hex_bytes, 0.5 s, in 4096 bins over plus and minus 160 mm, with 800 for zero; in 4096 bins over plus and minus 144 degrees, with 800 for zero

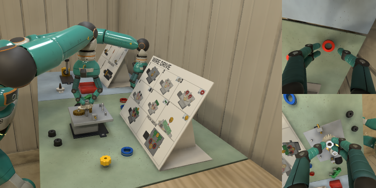R -181 308 789, -2 100 0, -99 -2 -12, 12, tips 0 -16 145, 12 14 147, -12 13 147. L 13 401 1249, -1 100 1, 86 1 51, 44, tips 0 32 146, 12 -30 147, -12 -30 147. Base. Camera 444, 1 33 94, 100 -4 0

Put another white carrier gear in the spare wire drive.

7F980988E7FC7FE7FAFF28008008008008008008008008008038028918008008009F1800800800800800800800800800800800800
